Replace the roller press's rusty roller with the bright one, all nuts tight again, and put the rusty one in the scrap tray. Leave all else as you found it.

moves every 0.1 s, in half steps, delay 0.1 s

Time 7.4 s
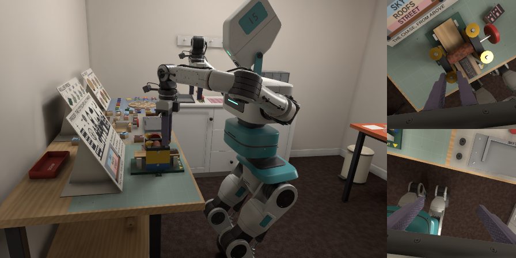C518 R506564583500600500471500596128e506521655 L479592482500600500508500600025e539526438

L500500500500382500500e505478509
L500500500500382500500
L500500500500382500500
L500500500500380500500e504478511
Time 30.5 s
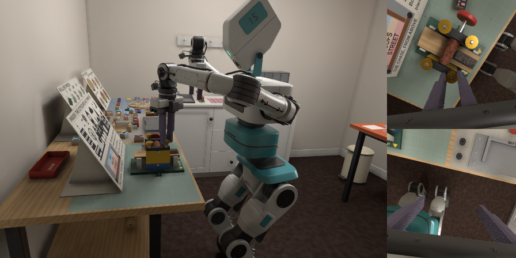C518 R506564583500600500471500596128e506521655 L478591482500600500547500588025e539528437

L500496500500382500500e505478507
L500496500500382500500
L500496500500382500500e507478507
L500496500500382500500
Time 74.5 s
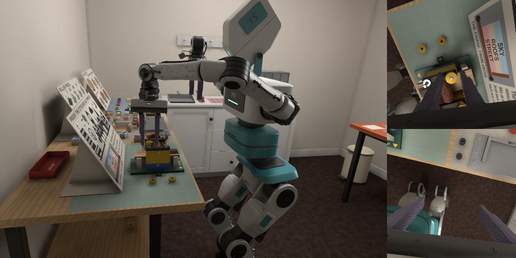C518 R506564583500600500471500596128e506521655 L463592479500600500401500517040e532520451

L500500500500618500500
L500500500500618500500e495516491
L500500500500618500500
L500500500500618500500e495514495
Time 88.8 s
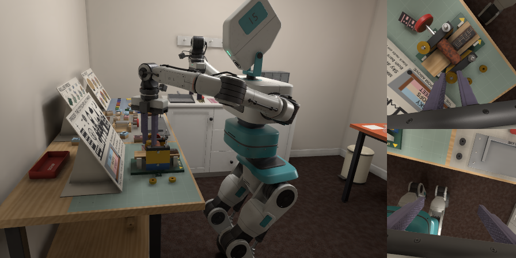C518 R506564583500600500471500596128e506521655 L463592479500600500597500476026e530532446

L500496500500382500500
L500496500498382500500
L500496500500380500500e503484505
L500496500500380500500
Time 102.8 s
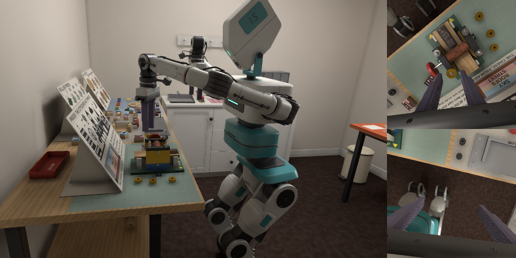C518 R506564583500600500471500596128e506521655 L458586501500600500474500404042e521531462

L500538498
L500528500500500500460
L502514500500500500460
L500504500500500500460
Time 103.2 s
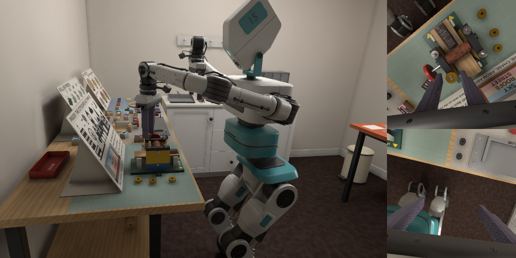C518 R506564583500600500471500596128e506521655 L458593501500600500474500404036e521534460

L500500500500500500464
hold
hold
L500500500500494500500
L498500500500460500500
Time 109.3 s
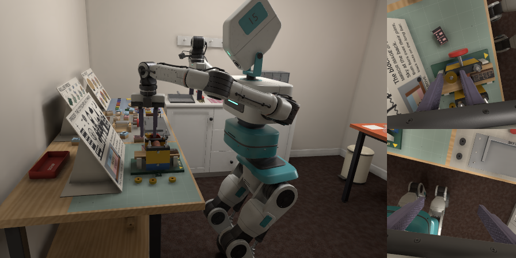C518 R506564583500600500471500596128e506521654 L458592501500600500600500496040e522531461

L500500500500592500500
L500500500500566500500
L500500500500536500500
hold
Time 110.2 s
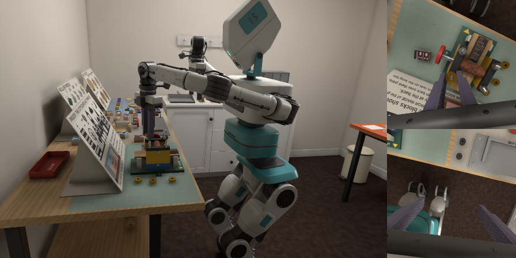C518 R506564583500600500471500596128e506521655 L458592501500600500574500432025e521532461

L502500500500384500500
L500500500500382500500e504486503
L500500500500380500500
L500500500500380500500
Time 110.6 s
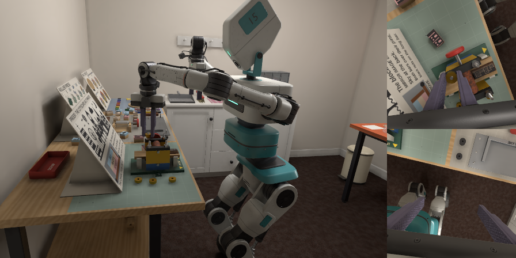C518 R506564583500600500471500596128e506520655 L458592501500600500599500513025e522530461

L500500500500382500500e503486505
L500500500500382500500
L500500500500382500500e505484507
L500500500500382500500
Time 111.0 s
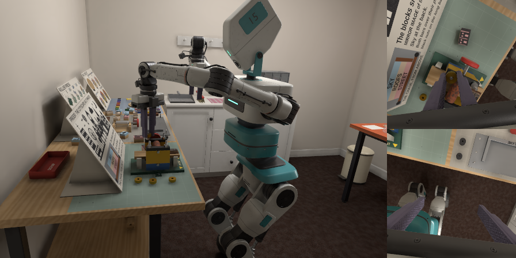C518 R506564583500600500471500596128e506521655 L458592501500600500551500586025e523527462

L500500500500382500500
L500500500500380500500e503484509
L500500500500380500500
L500500500500382500500e504482511
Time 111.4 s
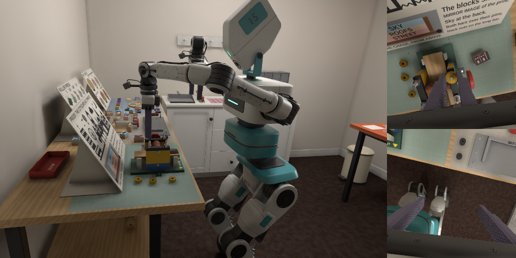C518 R506564583500600500471500596128e506521654 L458592501500600500464500593025e524524464

L500500500500382500500
L500500500500382500500e504482511
L500500500500382500500
L500500500500382500500e506482513
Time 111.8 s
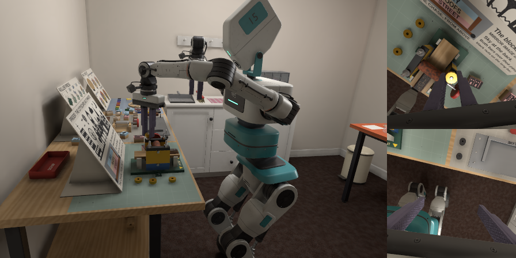C518 R506564583500600500471500596128e506520655 L458592501500600500405500530025e524520466

L500500500500382500500
L500500500500390500515e508482515
L500500500500432500500
L500500500500476500500
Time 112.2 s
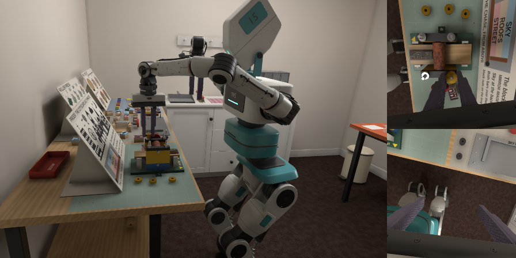C518 R506564583500600500471500596128e506521655 L458592501500600500413500451025e526517469

hold
hold
hold
L500500500500508500500
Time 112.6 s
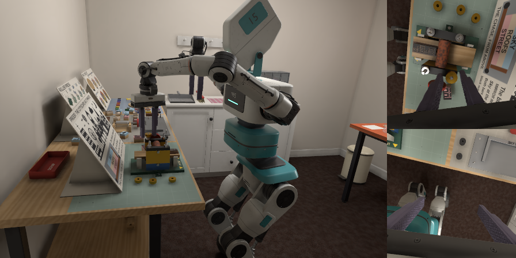C518 R506564583500600500471500596128e506521655 L458592501500600500415500447040e526516469

L500500498500550500500
L500500498500594500500
L500500500500614500500e496516485
L500500500500618500500
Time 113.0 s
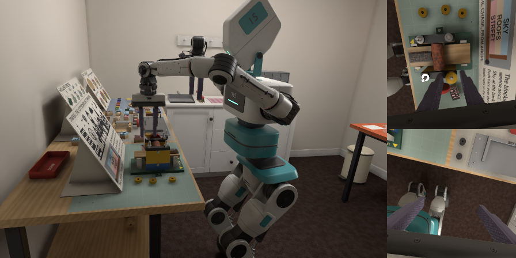C518 R506564583500600500471500596128e506521655 L458592501500600500400500492040e525519467

L502500500500618500500e496514489
L500502500500618500500
L500500500500618500500e493516493
L500500500500618500500
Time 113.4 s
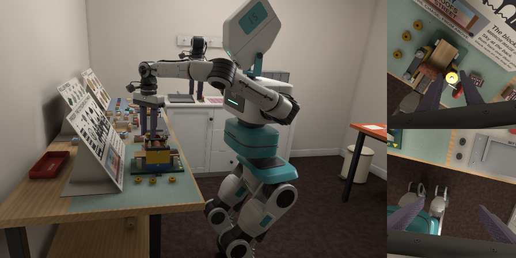C518 R506564583500600500471500596128e506521655 L458592501500600500432500573040e524523464

L500500500500618500500e495514495
L500502500498618500500
L500500500500618500500
L500500500500618500500e497512493
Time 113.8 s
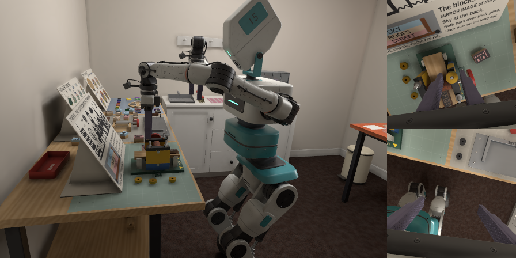C518 R506564583500600500471500596128e506521654 L458592501500600500515500599040e523527462

L500500500500618500500
L500500502500618500500e496510497
L500500498500618500500
L500498498500618500500
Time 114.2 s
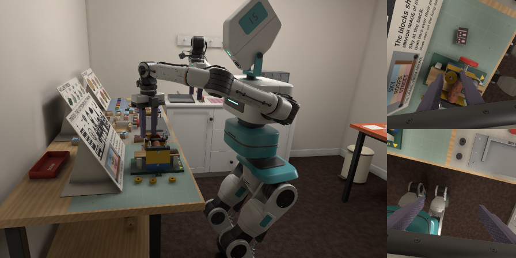C518 R506564583500600500471500596128e506520655 L458592501500600500580500560040e522528462

L500500500500618500500e498510498
L500502500500620502500
L500500502500620502500
L500500500500618500500e498508500
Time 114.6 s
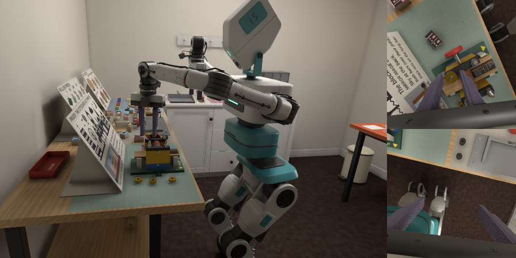C518 R506564583500600500471500596128e506521655 L458592501500600500597500474040e522531461

L500500500500618500500
L498500500500618500500
L500500500500618500500e498506500
L500500500500610500460
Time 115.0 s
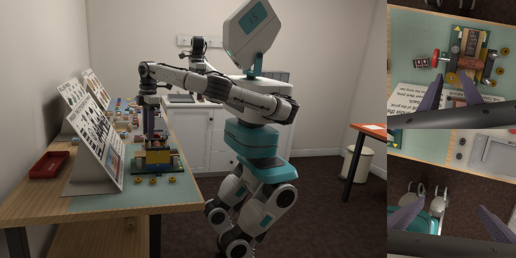C518 R506564583500600500471500596128e506521655 L458592501500600500540500408040e521534461

L500500500500572502500
L500502500500530500500
L500500500500508500500
hold
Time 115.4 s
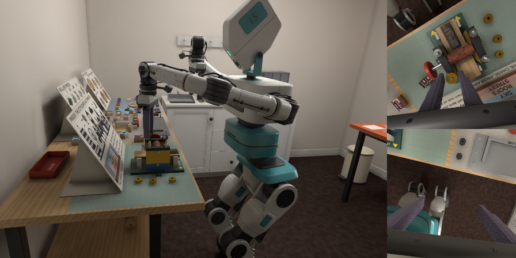C518 R506564583500600500471500596128e506520655 L458592501500600500485500401026e521535460

hold
L500500500500500500500
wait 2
L500500500500450500500
L500500500500400500500e504486503
L500500500500384500500
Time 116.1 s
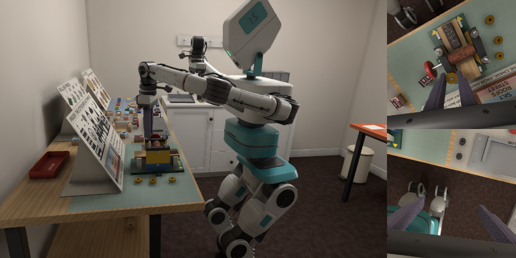C518 R506564583500600500471500596128e506521655 L458592501500600500511500401025e521534461

L500500500500382500500
L500500498500382500500e502490502
L500500498500382500500
L500500498500382500500
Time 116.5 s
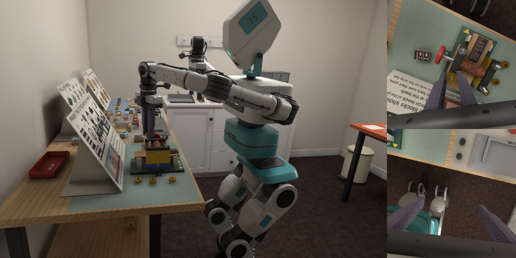C518 R506564583500600500471500596128e506521654 L458592501500600500584500445025e521532461

L500500498500380500500e504486503
L500500498500380500500
L500500498500382500500e504486503
L500500498500382500500
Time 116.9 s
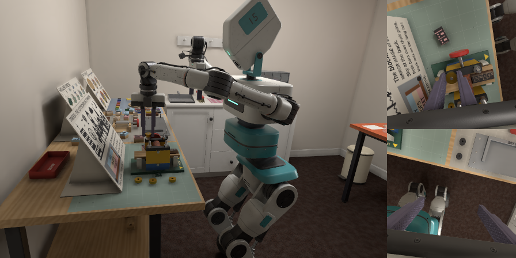C518 R506564583500600500471500596128e506521654 L458592501500600500598500521025e522530462

L502500498500382500500e503486505
L502500498500382500500
L502500498500382500500e505484505
L502500498500380500500
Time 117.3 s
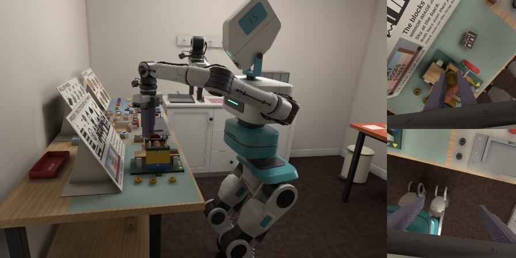C518 R506564583500600500471500596128e506521654 L458592501500600500544500590025e523527462

L502500498500380500500e503484507
L502500500500382500500
L502500500500382500500e505482509
L502500500500382500500
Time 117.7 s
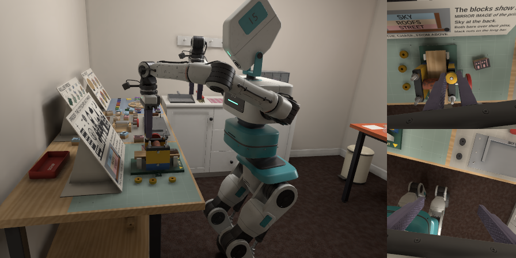C518 R506564583500600500471500596128e506521654 L458592501500600500457500590025e523524464

L502500500500382500500e507482509
L502500500502382500500
L502500500500382500500e506482511
L502500500500382500500
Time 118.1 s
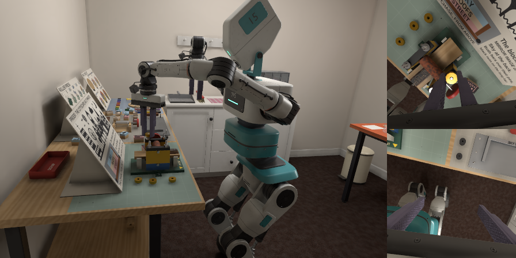C518 R506564583500600500471500596128e506521655 L458592501500600500401500512025e525519467

L502500500500390500515e506482513
L500500500500432500500
L500500500500476500500
hold
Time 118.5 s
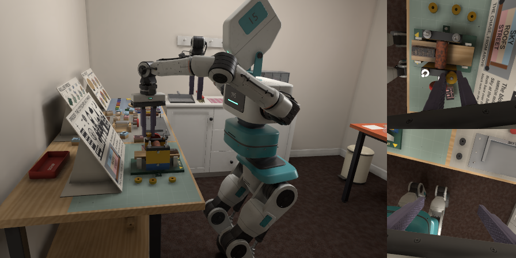C518 R506564583500600500471500596128e506521655 L458592501500600500413500451025e525517469

hold
hold
L500498500500508500500
L500500500500550500500
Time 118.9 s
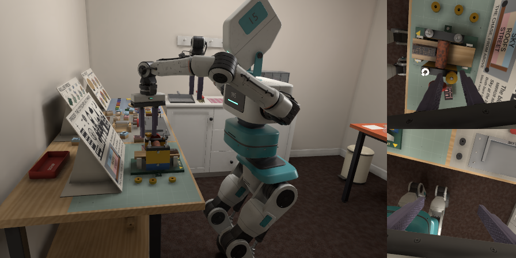C518 R506564583500600500471500596128e506521655 L458592501500600500413500451040e525517469

L500500500500594500500e496514489
L500500500500614500500
L500500500500618500500e496516487
L500502500500618500500
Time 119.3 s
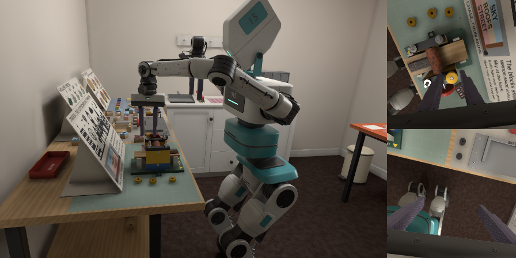C518 R506564583500600500471500596128e506521655 L458592501500600500402500518040e524520466

L500500500500618500500e495516491
L500500500500618500500
L500500500500618500500e495514493
L500500500500618500500
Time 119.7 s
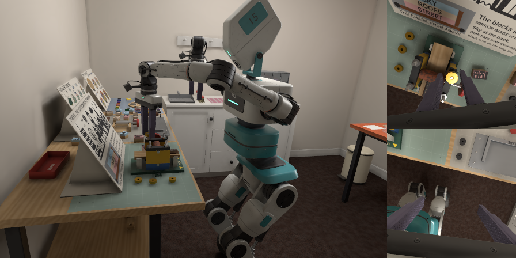C518 R506564583500600500471500596128e506521655 L458592501500600500453500588040e524524464

L500500500500618500500e495514495
L500500500500618500500
L500500500498618500500e496512497
L500500500498618500500
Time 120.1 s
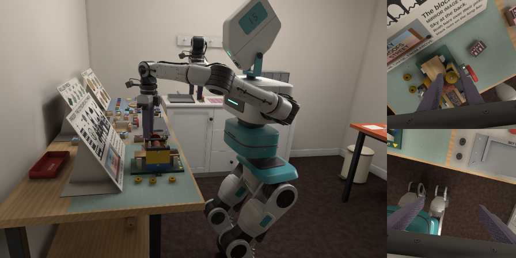C518 R506564583500600500471500596128e506521655 L458592501500600500529500596040e523527462

L500500500500618500500e497512495
L500502500500618500500
L500500500500620500500e499510496
L500500500500620500500
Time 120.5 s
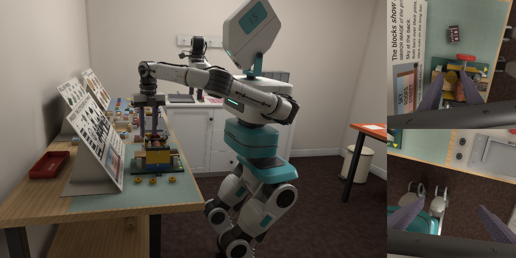C518 R506564583500600500471500596128e506521655 L458592501500600500596500526040e522530461

L500500500500618500500
L500500500500618500500e498508498
L500500500500614500460
L500500500500592500500
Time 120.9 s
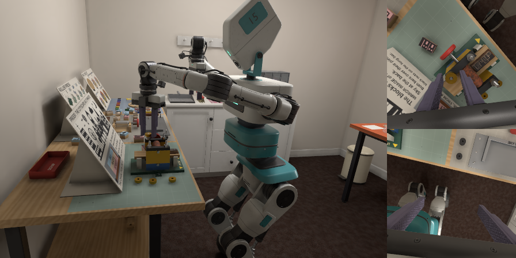C518 R506564583500600500471500596128e506521655 L458592501500600500587500450040e521532461

L500500500500566500500
L500500500500534500500
L500500498500510500500
hold
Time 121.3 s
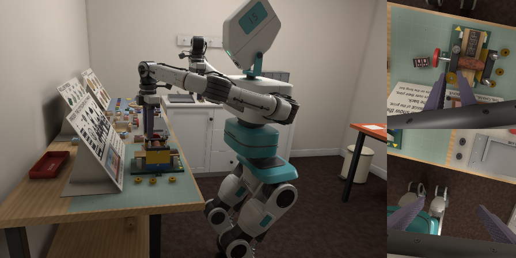C518 R506564583500600500471500596128e506521655 L458592501500600500551500414025e521534461

hold
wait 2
L500500500500450500500e504488503
L500500500500400500500
L500500498500382500500
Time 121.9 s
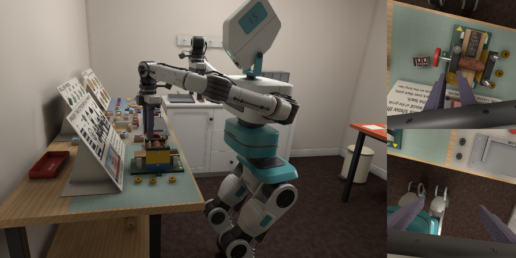C518 R506564583500600500471500596128e506521655 L458592501500600500570500429025e521532461

L500500498500382500500e504486501
L500500498500382500500
L500500498500382500500
L500500498500382500500e503486505
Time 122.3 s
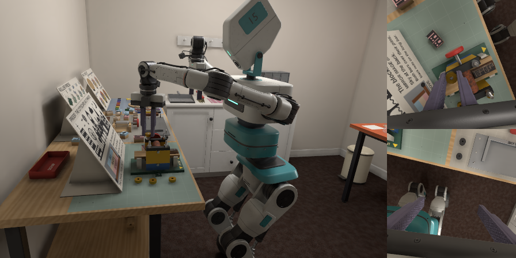C518 R506564583500600500471500596128e506520655 L458592501500600500600500499025e522530461

L500500498500382500500
L502500498500380500500
L502500498500380500500e501484506
L502500498500382498500
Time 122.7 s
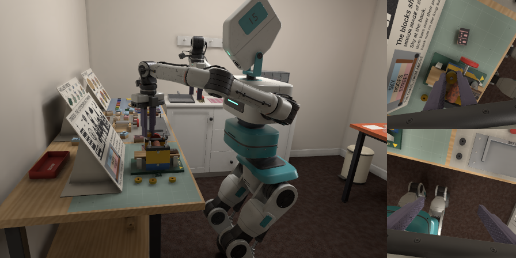C518 R506564583500600500471500596128e506521655 L458592501500600500563500578025e522528462

L502500498500382498500e505482509
L502500500500382500500
L502500500500382498500
L502500500500382498500e502484511
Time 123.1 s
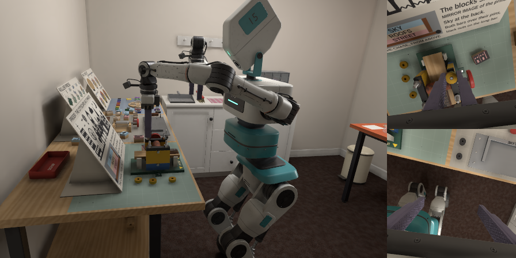C518 R506564583500600500471500596128e506521654 L458592501499600500467500595025e523524464

L502500500500382500500
L502500500500382500500e504482511
L502500500500380500500
L502500500500380500500e506482513
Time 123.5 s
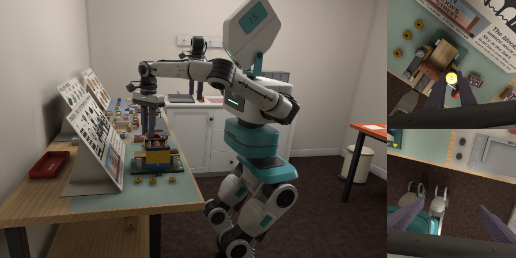C518 R506564583500600500471500596128e506521655 L458592501500600500410500544025e524521465

L502500500500390500515
L500500500500432500500
hold
L500500500500496500500
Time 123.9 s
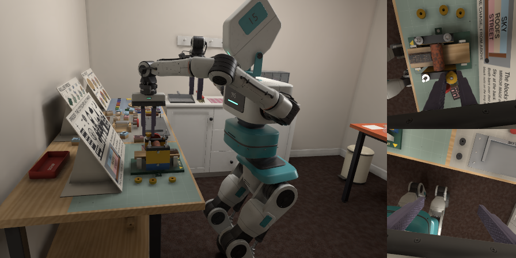C518 R506564583500600500471500596128e506521654 L458592501500600500404500471025e525518468

hold
hold
L500500500500510500500
L500500500500552500500
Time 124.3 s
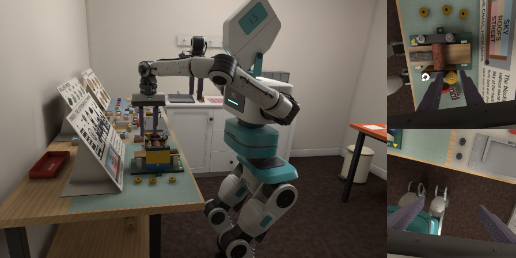C518 R506564583500600500471500596128e506521654 L458592501500600500405500470040e525518467

L500500500500594500500e497510491
L500500500500614500500
L500500500500618500500e496514489
L500500500500618500500
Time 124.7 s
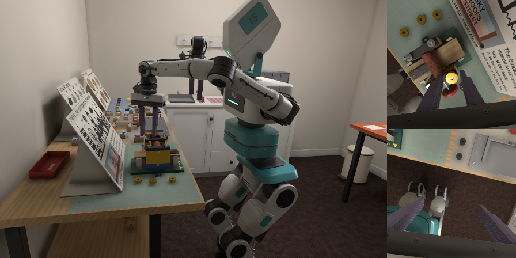C518 R506564583500600500471500596128e506521654 L458592501500600500404500528040e525521466

L500500500500618500500
L500500500500618500500e493516495
L500500500500618500500
L500500500500618500500e494512497
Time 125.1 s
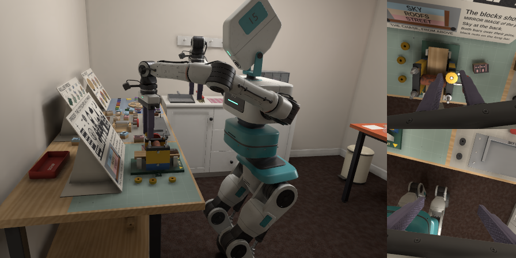C518 R506564583500600500471500596128e506521655 L458592501500600500462500593040e523524463

L500502500498618500500
L500500500498618500500
L500500500500618500500e496510497
L500500500500618500500
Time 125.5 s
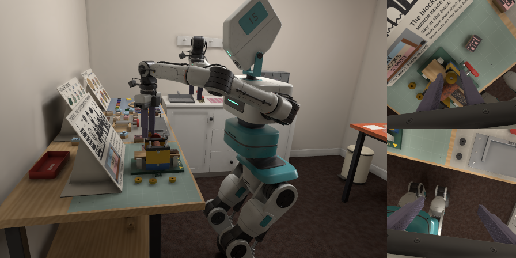C518 R506564583500600500471500596128e506521655 L458592501500600500558500581040e522528462

L500500500500618500500
L500500500500618500500e499510496
L500500498500618500500
L500500500500620500500
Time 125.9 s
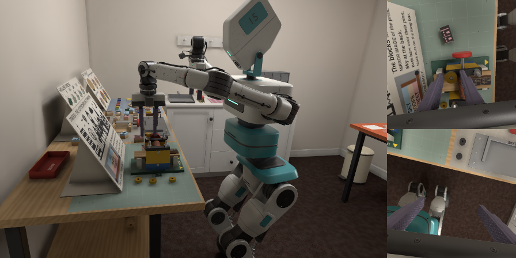C518 R506564583500600500471500596128e506521655 L458592501500600500599500516040e522530462

L500502500500620500500e498508498
L500500500500618500500
L500498500500618502500
L500500500500618500500e498510498
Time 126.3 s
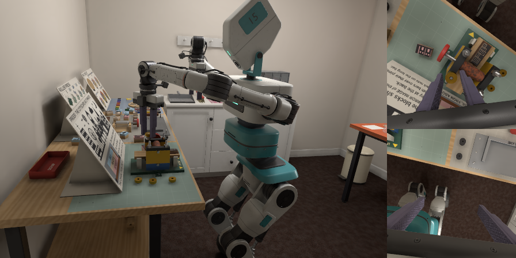C518 R506564583500600500471500596128e506521655 L458592501500600500566500425040e521533461

L500502500500618500500
L500500500500618500500e498506500
L500500500500610500460
L500500500500572500500
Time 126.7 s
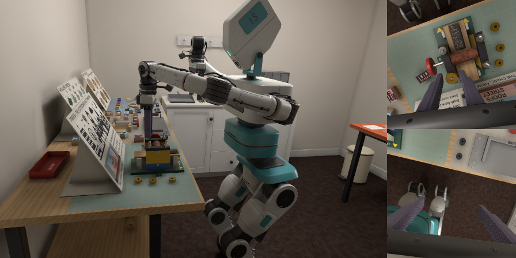C518 R506564583500600500471500596128e506521655 L458592501500600500483500401040e521535460

L500500500500532500500
L500500500
hold
hold
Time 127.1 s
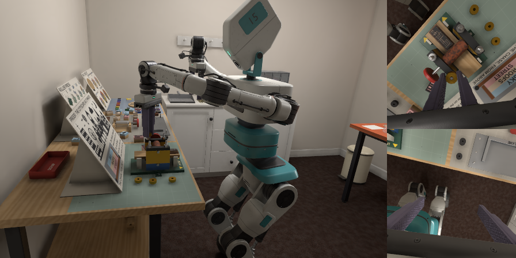C518 R506564583500600500471500596128e506521655 L458592501500600500460500408025e520536460

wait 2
L500500500500450500500e502492500
L500500500500400500500
L500500500500384500500e502490502
L500500500500382500500
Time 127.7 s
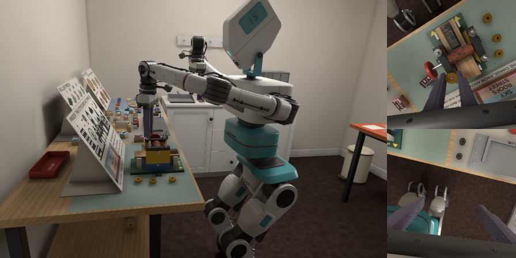C518 R506564583500600500471500596128e506521655 L458592501500600500507500400025e521534461

L500500500500382500500e504490501
L500500498500382500500
L500500498500382500500e504488501
L500500498500382500500
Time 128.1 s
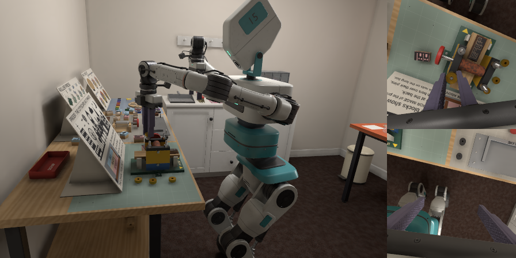C518 R506564583500600500471500596128e506521655 L458592501500600500582500443025e521532461

L500500498500382500500e504488503
L500500498500382500500
L500500498500382500500e504488503
L500500498500382500500
